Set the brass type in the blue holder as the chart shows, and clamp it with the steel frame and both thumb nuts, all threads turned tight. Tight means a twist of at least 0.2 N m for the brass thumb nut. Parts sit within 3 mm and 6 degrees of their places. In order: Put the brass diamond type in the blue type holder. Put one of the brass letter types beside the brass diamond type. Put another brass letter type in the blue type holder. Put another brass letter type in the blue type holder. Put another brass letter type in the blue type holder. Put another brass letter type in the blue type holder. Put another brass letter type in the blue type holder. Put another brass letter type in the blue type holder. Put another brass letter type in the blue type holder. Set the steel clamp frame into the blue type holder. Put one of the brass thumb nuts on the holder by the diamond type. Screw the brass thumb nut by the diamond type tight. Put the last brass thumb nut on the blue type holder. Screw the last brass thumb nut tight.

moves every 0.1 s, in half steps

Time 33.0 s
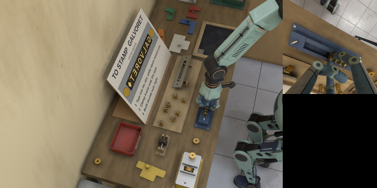C554 R562843484500600500464500407026t500528602i514512647m486509647e617714498

Ri503499501m497501500
Ri501497501m499499501
Ri500497500
Ri499497499m500499500
hold
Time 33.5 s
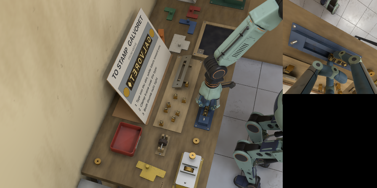C554 R562843484500600500464500407027t500528602i516509647m484509647e617714498

Ri500500499
hold
Ri501501500
Ri501501500
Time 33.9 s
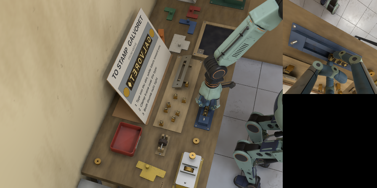C554 R562843484500600500464500407027t500528602i516509647m484509647e617714498

R494488499
R488466497500502500500
R460462489500506500500
R417478481500512500500
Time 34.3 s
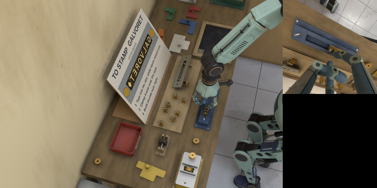C554 R558837483500600500463500407028t500528602i517509647m484509647e618713498

R385496475500516500500
R378502472500516500500
R399510477501514502500
R437522484501508502500
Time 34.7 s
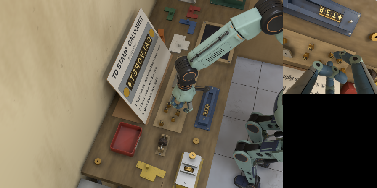C554 R533838477501600500451501413028t500528602i516509647m484509647e603724494

R470524492
R488514497
hold
hold
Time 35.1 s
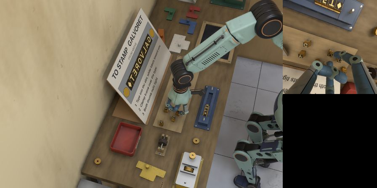C554 R530840476500600500451500413028t500528602i516509647m484509647e599728493

hold
R503512508498502501500
R504522512
R504524509
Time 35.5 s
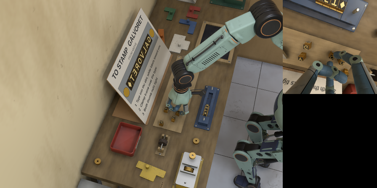C554 R531843478500600500450500413028t500528602i517509647m484509647e599728494

R501520504
R500512500
R500504500
hold
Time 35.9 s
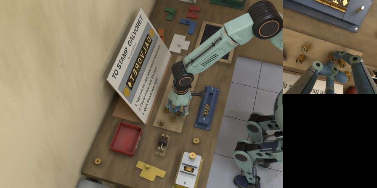C554 R531845478500600500450500413028t500528602i517509647m484509647e598729494

hold
Ri495497500m504498500
hold
hold
hold
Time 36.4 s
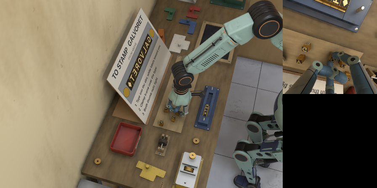C554 R531845478500600500450500413023t500528602i513508647m486508647e598729494

Ri496499498m504498498
Ri495498498m506498497
Ri494498497m507497497
Ri494498497m508497496
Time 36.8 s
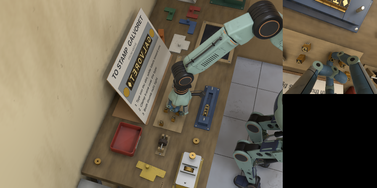C554 R531845478500600500450500413022t500528602i513506647m487507647e598729494

Ri493499497m509498496
Ri492500497m510499496
hold
hold
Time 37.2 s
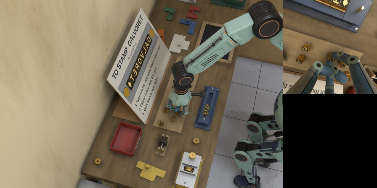C554 R531845478500600500450500413021t500528602i513506647m487506647e598729494

R500480500
R504460502
R526452508500496500500
R551454515500490500500
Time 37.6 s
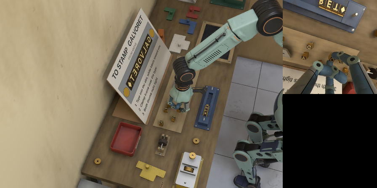C554 R533839479500600500452500413021t500528602i513506647m487506647e602725495

R577470523500484500500
R597488528500480500500
R604498531500480497500
R596500529500482497500
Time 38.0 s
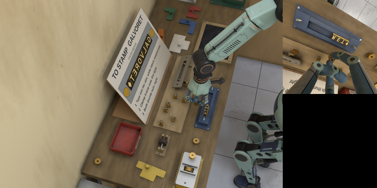C554 R552835485499600500464499407021t500528602i513506647m488506647e616714499

R570506521499488498500
R545510514500494500500
R522508506502498499500
hold
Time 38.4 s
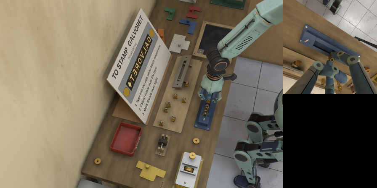C554 R563836488499600500469499405021t500528602i513506647m488506647e622711500

hold
hold
hold
R499504498
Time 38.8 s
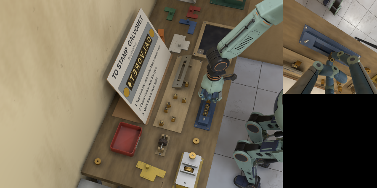C554 R563836488500600500469500405021t500528602i513506647m488506647e622711500

R497508500
R497510500
R500512500
R500512500
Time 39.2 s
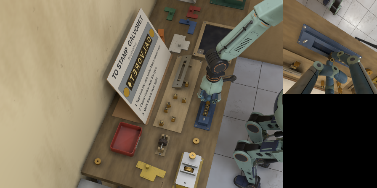C554 R563839488500600500469500405021t500528602i513506647m488506647e620712500

R500510500
R500510500
R500512500
R499512498
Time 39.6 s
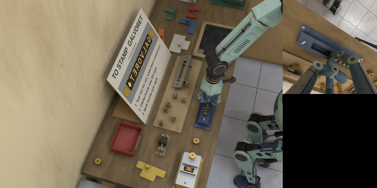C554 R563841488500600500469500405021t500528602i513506647m488506647e619713500

R499510496i498501500m501501500
R499506496t500500498i496502499
Ri495502499m502502500
Ri493502498
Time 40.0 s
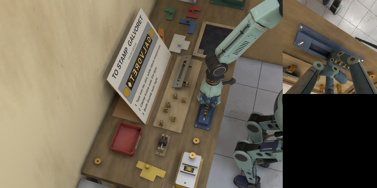C554 R563843487500600500469500405022t500528601i513507647m487506647e618713500

Ri492502498m504502499
Rm505502498
Rt500500501i500505498m498505499
Rt500500502i504507499m495506499
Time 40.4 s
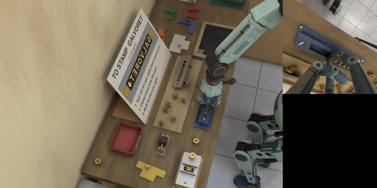C554 R563843487500600500469500405023t500528601i513508647m487508647e618713500

hold
Ri507504500m494503500
R500502500i504499501m499498501
Ri501497501m501497501
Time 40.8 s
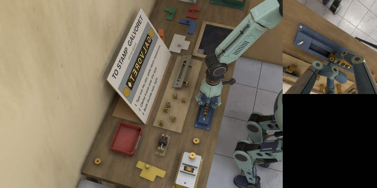C554 R563843487500600500469500405033t500528602i518513646m481512647e617713500

R500500500i498496500
Rm502498500
hold
hold
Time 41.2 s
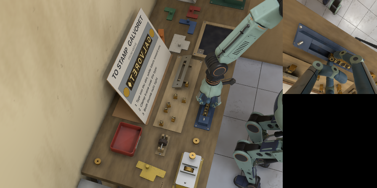C554 R563843487500600500469500405028t500528602i517510646m483509647e617713500

R494478499
R482458493
R448468476
R411488459
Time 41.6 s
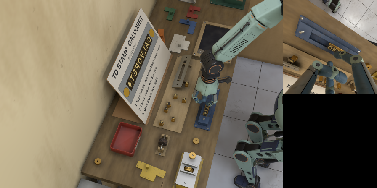C554 R555836484500600500469500405028t500528602i517510646m484509647e618713499

R393500452
R389500450
R392500450498498501500
R392502450
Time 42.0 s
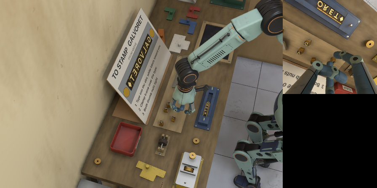C554 R534836474501600500470500405028t500528602i517510646m484509647e603724493

R390502451
R397504454
R429516467
R461526481
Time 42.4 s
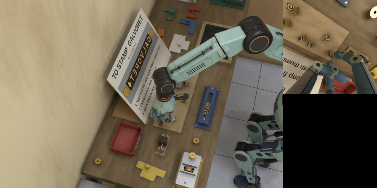C554 R513839464501600500470500405028t500528602i517510646m484509647e590740486

R484518492
R496506498501498502500
hold
R500500500500500500500
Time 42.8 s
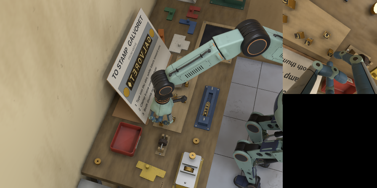C554 R512840463500600500471500404028t500528602i517510646m484509647e588743485

hold
hold
R503512508
R504524512
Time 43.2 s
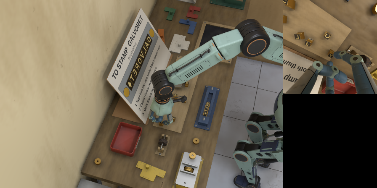C554 R512842464500600500471500404028t500528602i517510646m484509647e588743485

R503526510
R501522504
hold
R500504500
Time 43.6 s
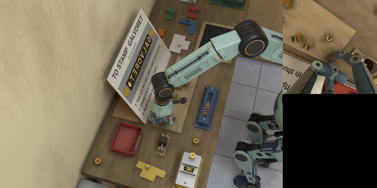C554 R512846465500600500471500404028t500528602i517510646m484509647e587744486

hold
hold
Ri495497500m505498499
hold
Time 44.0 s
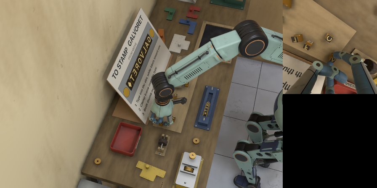C554 R512846465500600500471500404027t500528602i516509646m484509647e587744486

Rm504498500
hold
Ri496498500m504498500
Ri494498499m505497499
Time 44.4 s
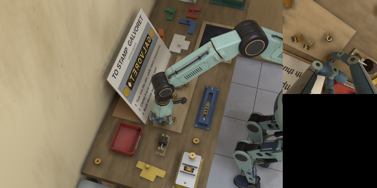C554 R512845465500600500471500404022t500528602i513507647m487507648e587744486

Ri493498498m506497498
Ri492498497m507497497
Ri492499496m508498495
Rm507500496
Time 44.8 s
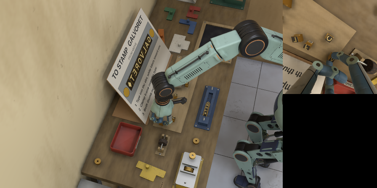C554 R512845465500600500471500404021t500528602i512506647m487506647e587744486

hold
hold
R500478500
R504456502500506500500
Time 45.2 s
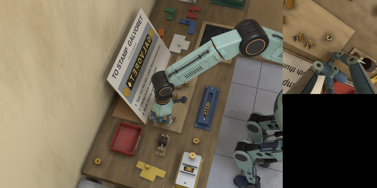C554 R512842465500600500470500405021t500528602i512506647m487506647e588743486

R523450511500538500500
R543456518500574500500
R555472524500594500500
R557490528500600500500
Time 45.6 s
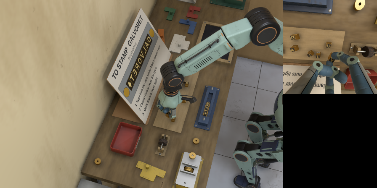C554 R520835469500600500431499428021t500528602i512506647m487506647e595733489

R556500526502602499500
R554500523502600499500
R551500522502602499500
R548498522502602499500
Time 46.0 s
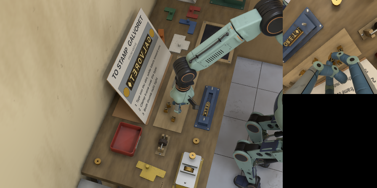C554 R533835475500600500400500506021t500528602i512506647m487506647e602725493

R547500520500602500500
R547500520500602500500
R551498522500604500500
R551498522502604499500
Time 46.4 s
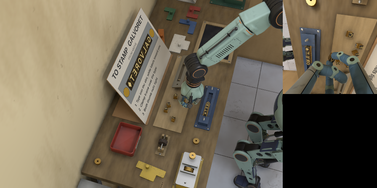C554 R544835480499600500432500574021t500528602i512506647m487506647e609719496

R552500524502602499500
R554500523500600500500
R560500525500600500500
R563500528502594499500
